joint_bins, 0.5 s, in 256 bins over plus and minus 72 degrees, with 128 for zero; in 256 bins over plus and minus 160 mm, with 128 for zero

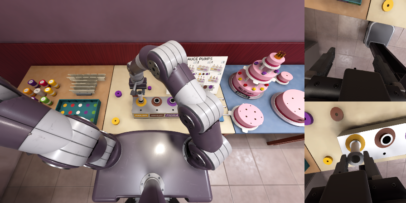R joints -37 39 16 86 0 39 37, 420 80 225, 0 0 -100, 0 -100 0, 39. L joints 71 -5 22 131 0 33 -71, 140 416 317, 0 0 -100, 1 -100 0, 94. Torso joints 845. Base. Head 0 62. Camera 6 2 882, 47 0 -88, 0 -100 0

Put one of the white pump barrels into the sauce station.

127 132 130 127 128 123 129 98 128 128 128 128 128 128 128 255 128 128 128 128 128 128
